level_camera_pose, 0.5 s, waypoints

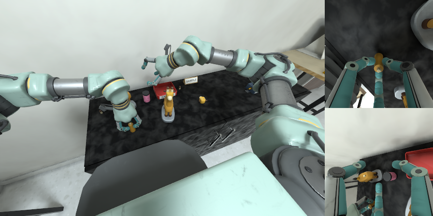R -62 325 482, -67 64 38, 61 76 -21, 71, tips 0 -44 147, 38 22 146, -38 22 147. L -149 458 268, 0 100 0, -38 0 93, 20, tips 0 17 147, 15 -9 147, -16 -9 147. Base. Camera 506, 0 78 63, 100 0 0
R485581371433564538561576479071t500500500i500500500m500500500 L463614317500600500462500593020t500500500i500500500m500500500 B500500500

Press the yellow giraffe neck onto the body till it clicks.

R485581370i500501500 L463614317500600500462500593002t500484492i480512488m520511488
